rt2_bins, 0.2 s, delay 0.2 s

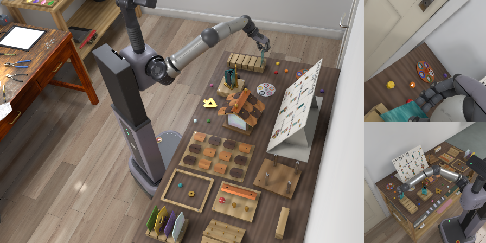R 642 -280 133, 0 0 -100, 49 -87 0, 14, tips 13 26 105, 20 53 105, 5 53 105, -8 34 55. Base. Camera -558 -1381 1527, 31 56 -77, 78 -61 -13

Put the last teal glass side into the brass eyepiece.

0 128 128 128 128 128 128 237 128 132 128 128 125 128 128 124 128 128 128 128 128 128 128
